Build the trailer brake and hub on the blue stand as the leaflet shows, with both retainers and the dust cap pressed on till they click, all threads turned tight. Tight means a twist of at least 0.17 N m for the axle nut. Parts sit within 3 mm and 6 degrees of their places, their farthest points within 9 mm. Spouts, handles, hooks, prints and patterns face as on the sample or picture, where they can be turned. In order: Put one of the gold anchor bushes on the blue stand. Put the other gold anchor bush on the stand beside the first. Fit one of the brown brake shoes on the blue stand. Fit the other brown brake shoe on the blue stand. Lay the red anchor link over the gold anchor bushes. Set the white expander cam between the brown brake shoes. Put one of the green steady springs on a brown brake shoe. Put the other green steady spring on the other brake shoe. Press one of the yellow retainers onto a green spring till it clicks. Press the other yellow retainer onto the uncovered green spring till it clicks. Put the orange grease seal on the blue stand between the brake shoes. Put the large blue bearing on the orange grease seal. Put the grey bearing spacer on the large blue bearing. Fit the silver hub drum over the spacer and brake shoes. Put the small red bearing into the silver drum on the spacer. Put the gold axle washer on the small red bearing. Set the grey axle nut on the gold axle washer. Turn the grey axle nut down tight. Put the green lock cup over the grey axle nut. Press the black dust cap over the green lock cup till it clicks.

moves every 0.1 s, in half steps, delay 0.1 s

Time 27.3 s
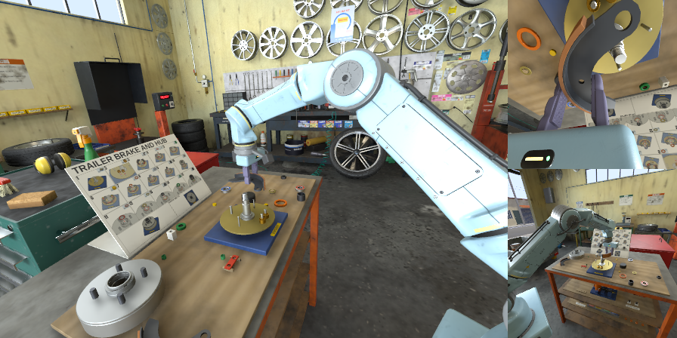C521 R490576415500600499450499413033e548503360

R499554498500462500500
R499526498502482499500
R499508496
hold
hold
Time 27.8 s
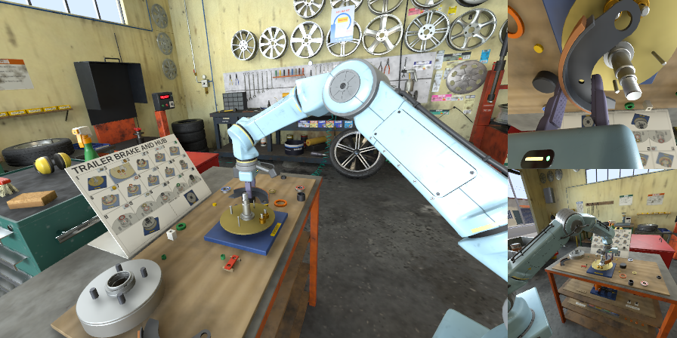C521 R490586415499600500472500404033e548507364

R500506500
R502516499
R501520502
R501516502
R500514500
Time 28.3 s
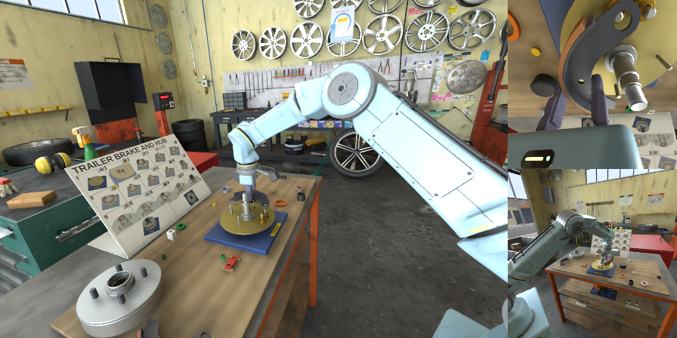C521 R491589415499600500472500404033e548508365

R500510500
R500508500
R502510499
R502514499
R500516500
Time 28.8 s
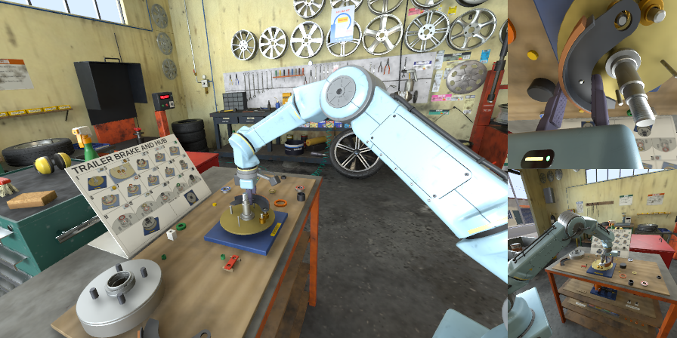C521 R491593415500600500472500404033e548509366

R500514500
R500512500
R500506500
hold
hold
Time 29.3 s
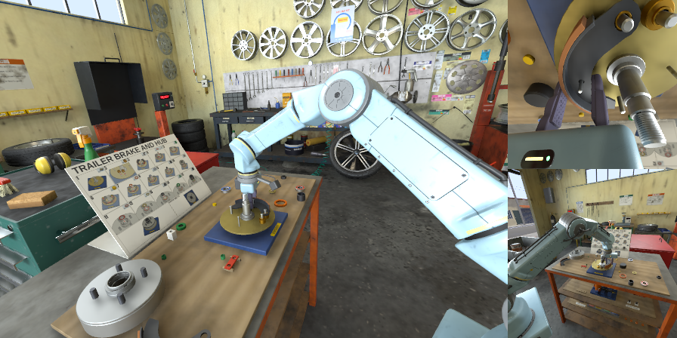C521 R491596415500600500472500404033e547511367

R500500500500500500510
R500500500500500500505
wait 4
R499500498
R499496498
R499488498
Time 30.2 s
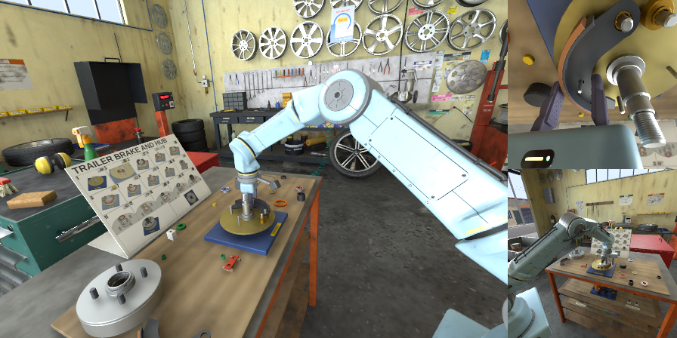C521 R491596415500600500472500404038e547511367

R499478498
R500464500
R500454500500504500505
R500436500500520500500e508478487
R498420494500540500500
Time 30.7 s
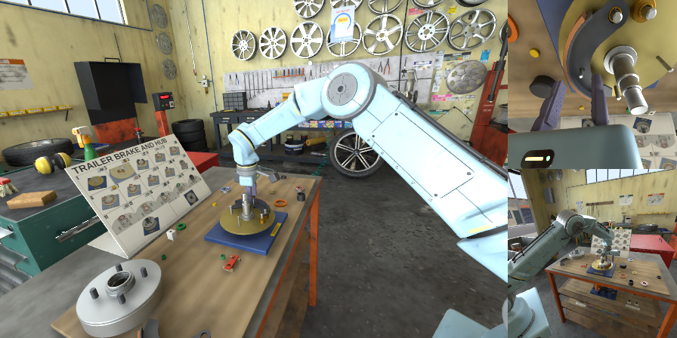C521 R491588415499600500471500404038e548507364

R492418475500554500500
R482430451498560501500
R475466430498566501500
R470502415500570500500
R466522410499572498500
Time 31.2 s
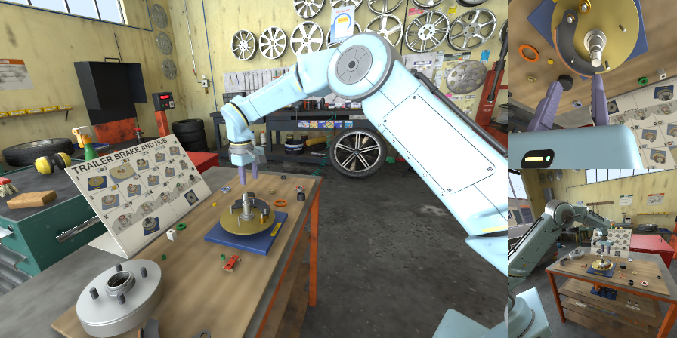C521 R487570405499600500427499431043e547497354

R470526413499572498500
R471528417500572500500
R470528413500574500500
R471526417500572500500
R470524421498572501500
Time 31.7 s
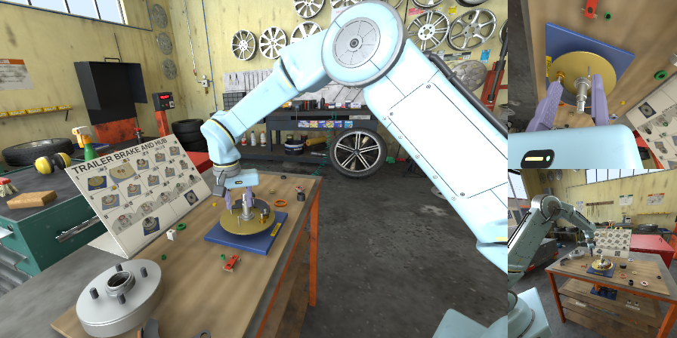C521 R479577381500600500400500493043e540491339

R469526418498574501500
R471526417500574500500
R470526415500574500500
R470526413500574500500
R470528413500574500500
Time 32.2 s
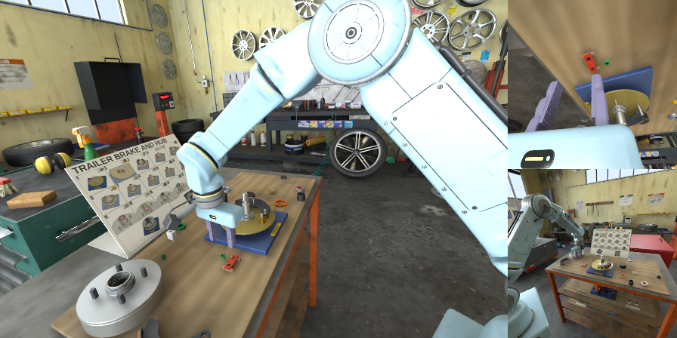C521 R471584358500600500419500559043e531489325

R469528411500572500500e470506447
R466528410498570501500
R466528410498568501500
R468528407500564500500
R470526415500556500500
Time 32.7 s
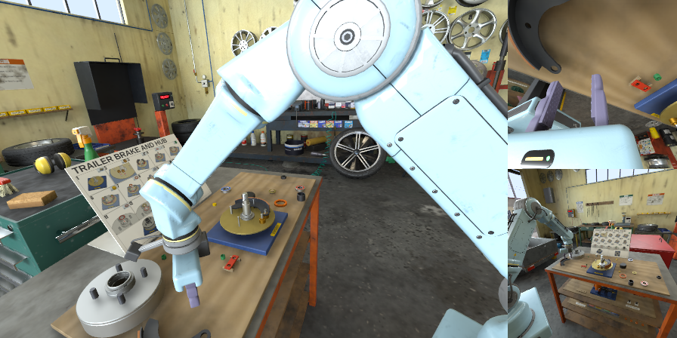C521 R462592333500600500474500597043e522491309

R478522438500540500500
R483514455501528502500
R493506477501514502500
hold
hold
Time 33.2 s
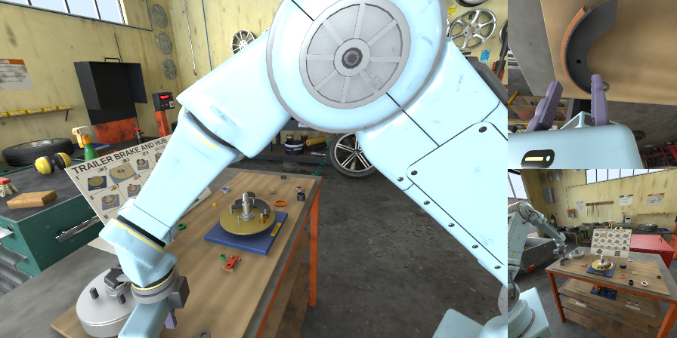C521 R457597318500600500508500600043e517495297

hold
R499514498
R496528495499500498500
R496536495
R499534496
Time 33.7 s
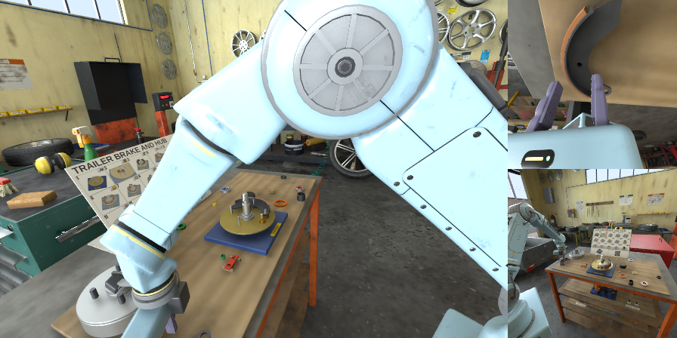C521 R456600317500600500508500600043e515496297

R501528497
R500520500
R500510500
hold
hold
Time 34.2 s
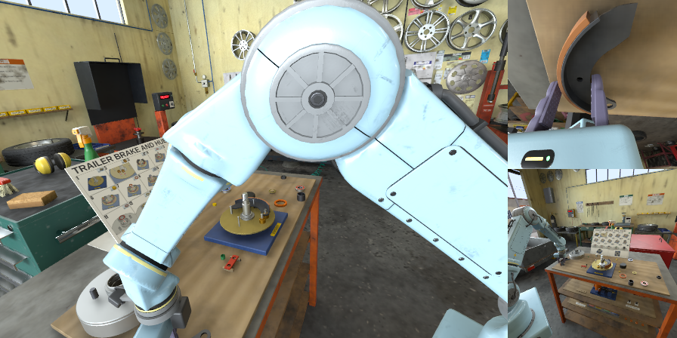C521 R456607317501600500508500600043e512500297

R500500500500500500477
hold
hold
hold
hold
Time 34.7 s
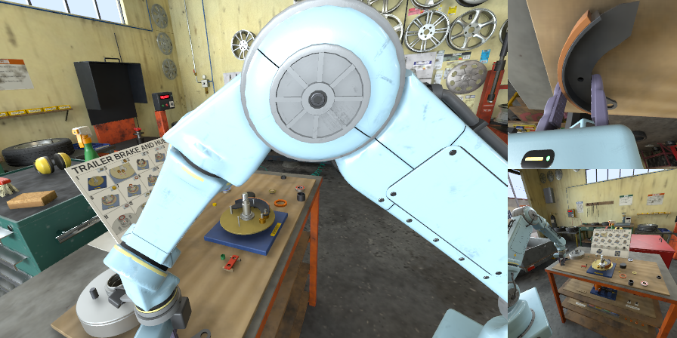C521 R456607317500600500508500600033e512500297

hold
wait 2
R498484501
R502468506
R512462532
R524466561500502500500
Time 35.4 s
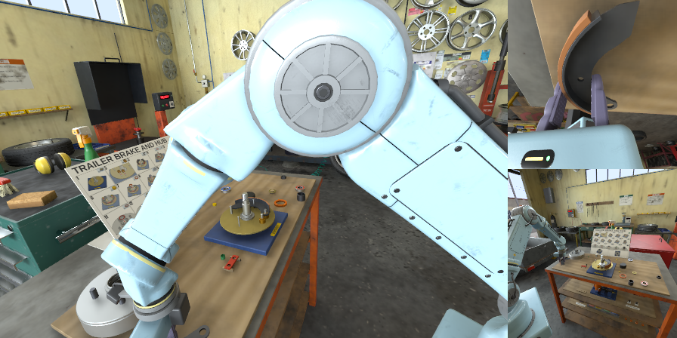C521 R456603317500600500508500600033e514498297

R532470586498504501500
R537476593498506501500
R539480599500506500500
R539482601502504499500e522492556
R539480601500504500500
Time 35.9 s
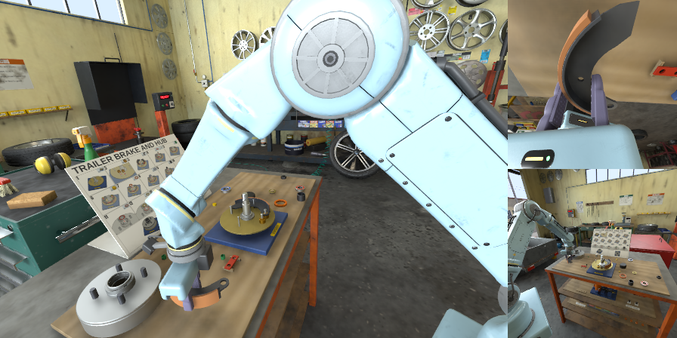C521 R465596339500600499512501599033e520493308

R539480601500506500500
R539480599500506500500
R539480599500506500500
R537480600500506500500
R539480601
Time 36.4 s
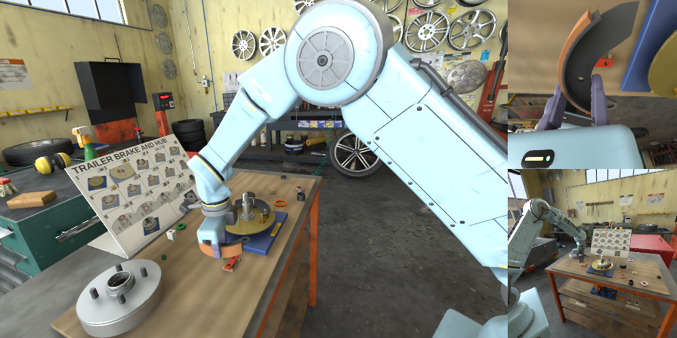C521 R475591367500600499517501599033e525493323

R537482595500504500500
R533482588500504500500
R528486573502504499500
R521490550
R510494524
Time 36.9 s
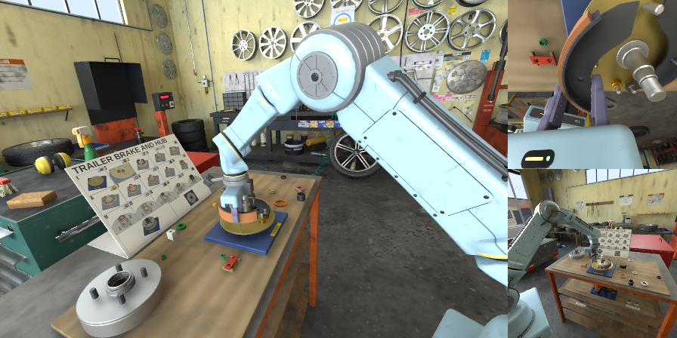C521 R485586392500600499521500598033e529497336

R502496508
hold
hold
R500508500
R497518499
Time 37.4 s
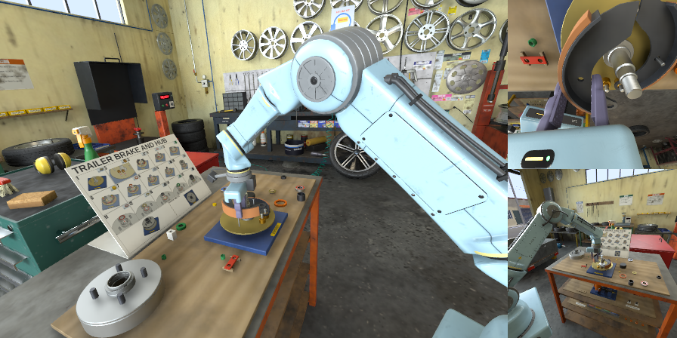C521 R486586395501600500521500598033e529497337

R497520499
R498518501
R500514500
R500510500
R500508500
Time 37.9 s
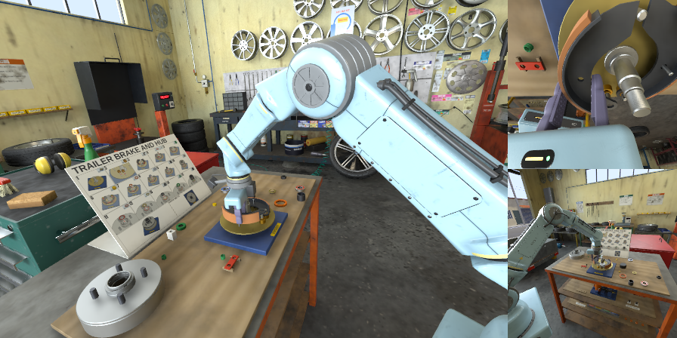C521 R485591395501600500521500598033e528499338

R500510500
R500514500
R500516500
R500514500
R500512500
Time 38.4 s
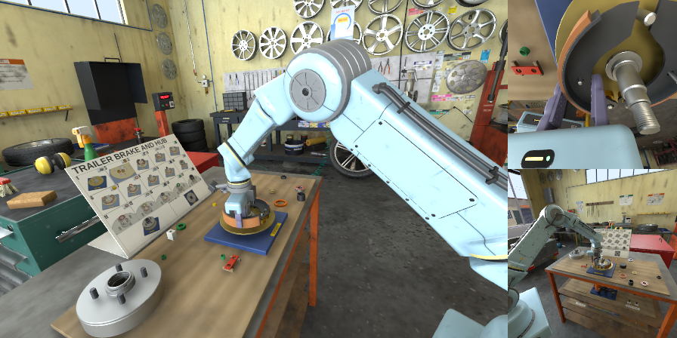C521 R485594395501600500521500598033e527501339

hold
hold
hold
R500500500500500500510
R500500500500500500505
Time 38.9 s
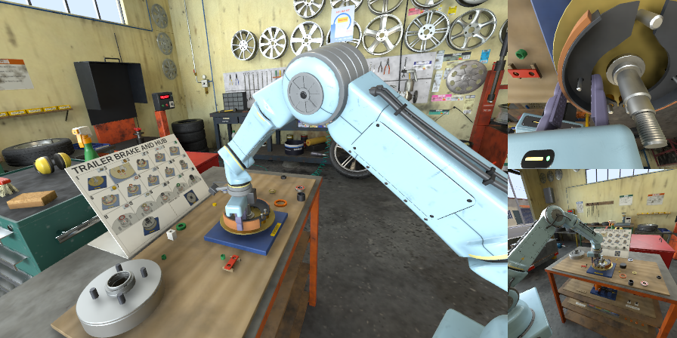C521 R485596395501600500521500598033e526502340

hold
hold
hold
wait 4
R501496502
R501488502
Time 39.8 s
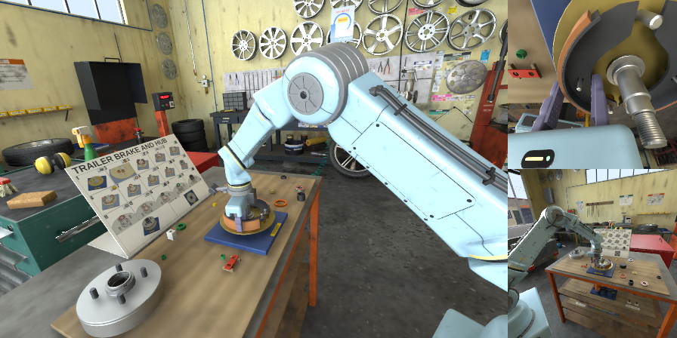C521 R485596395501600500521500598038e526502340

R501476502
R500464500
R499460496500496500488e516482493
R489468472500474500500e517476488
R481480449500450500500e514476479
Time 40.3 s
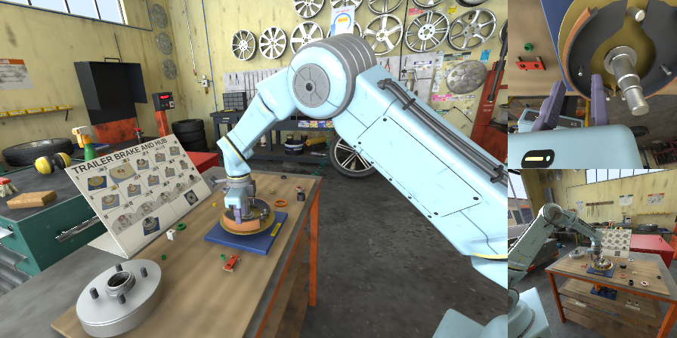C521 R485589395500600500520500598036e529499338

R475490437500438500500e509478476
R476498440500436500500
R477504442500434500500
R479510444499434498500
R479518448497434499500
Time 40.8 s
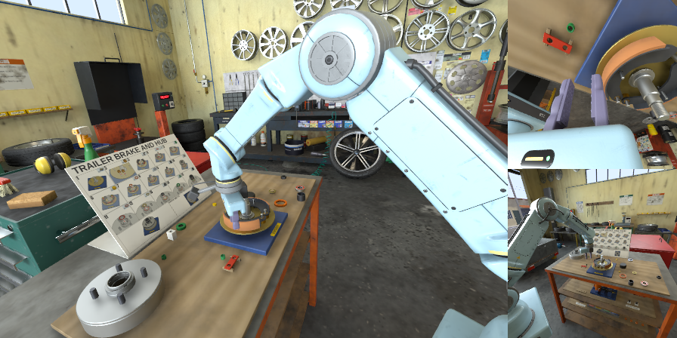C521 R480586380500600501465499593026e531493333

R480528452498432501500
R486544463500434500500
R489554474500438500500
R496552487500452500500
R499540496500468500500
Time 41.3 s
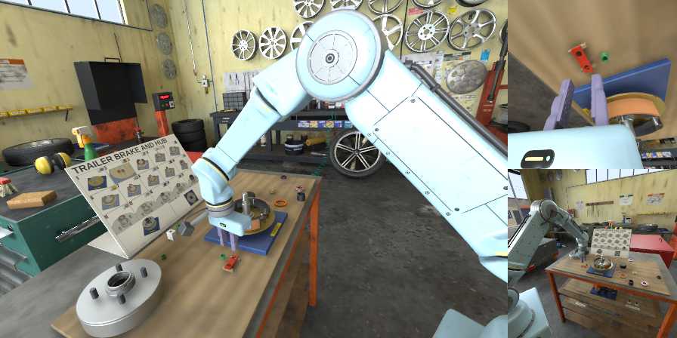C521 R475596368500600500416500554026e530495334

R500522500500484500500
R500508500500494500500
hold
hold
R501512497
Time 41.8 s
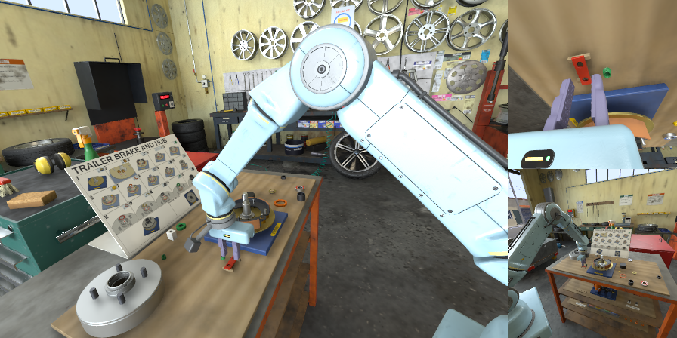C521 R475601368500600500408500540026e528497336

R504522494
R505524496
R503520497
hold
R500504500
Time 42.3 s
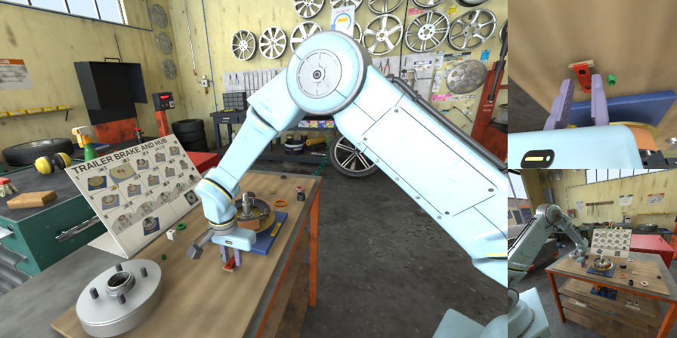C521 R476606367500600500409500540026e527499337

hold
R500500500500500500481
hold
hold
hold
